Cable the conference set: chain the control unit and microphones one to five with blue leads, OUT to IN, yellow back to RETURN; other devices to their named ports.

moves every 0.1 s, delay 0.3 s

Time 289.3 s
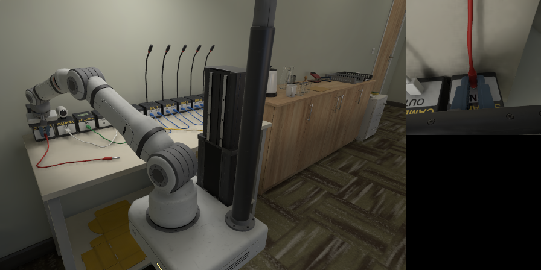C523 R316617514473591532423500436012e407539447

R495503509
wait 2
R497503507502500501500
R498503504501500501500
R500503502500500500500
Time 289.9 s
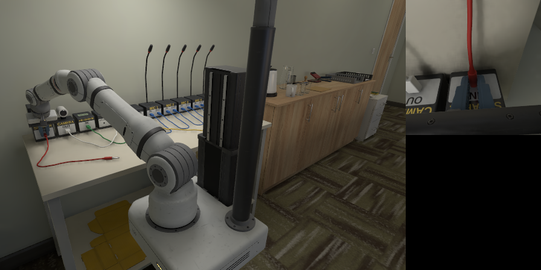C523 R315617515472590533423500436012e407540448

R502503500
R502503500499500499500
hold
hold
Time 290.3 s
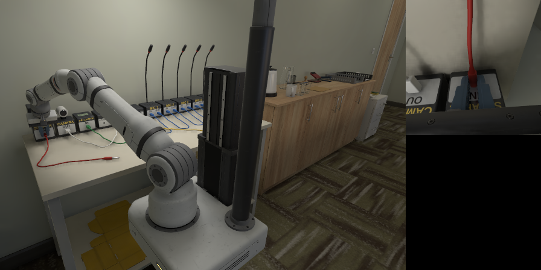C523 R315617515472590533423499436012e407539447

R502503500500501499513
hold
hold
hold
R500499499
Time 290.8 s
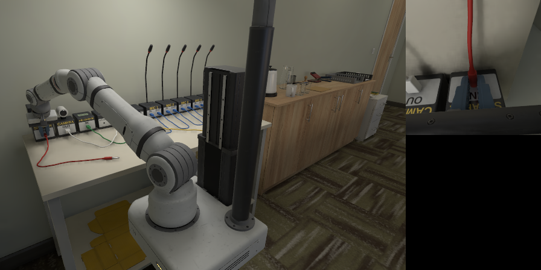C523 R316617515473590533423500437015e407539447

hold
hold
hold
R505489495500501500504
